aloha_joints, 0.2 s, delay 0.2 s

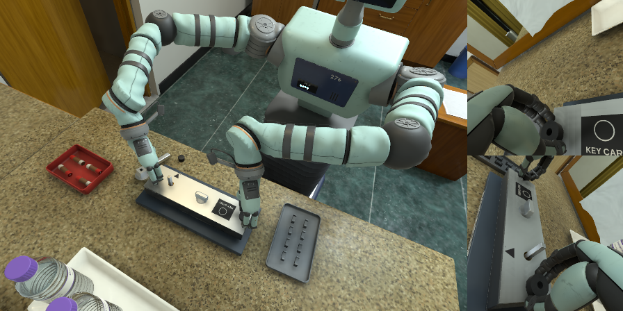R joints 92 76 -76 85 133 -59 -21, 626 -262 82, 0 0 -100, 54 84 0, 24, tips 13 21 105, 20 58 106, 6 57 105. L joints 117 25 -92 80 113 -118 165, 597 -1 84, 1 0 -100, -69 -72 0, 25, tips 13 -21 105, 20 -58 105, 6 -58 105. Torso joints 120. Base. Camera 852 72 646, -56 -27 -79, -52 85 8
[2.049, 0.442, -1.606, 1.389, 1.975, -2.065, 2.879, 0.30, 0.013, -0.021, 0.105, 0.020, -0.058, 0.105, 0.006, -0.058, 0.105, 1.604, 1.329, -1.322, 1.491, 2.327, -1.038, -0.358, 0.30, 0.013, 0.021, 0.105, 0.020, 0.058, 0.106, 0.006, 0.057, 0.105, 0.120, 0.000, 0.000, 0.000]

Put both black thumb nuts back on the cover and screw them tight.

[1.863, 0.650, -1.402, 1.676, 1.517, -1.746, 2.141, 0.09, 0.013, -0.032, 0.102, 0.019, -0.054, 0.104, 0.006, -0.054, 0.104, 1.782, 1.399, -1.560, 1.785, 1.578, -0.888, 0.883, 0.08, 0.014, 0.030, 0.102, 0.020, 0.054, 0.104, 0.005, 0.055, 0.104, 0.120, 0.000, 0.000, 0.000]
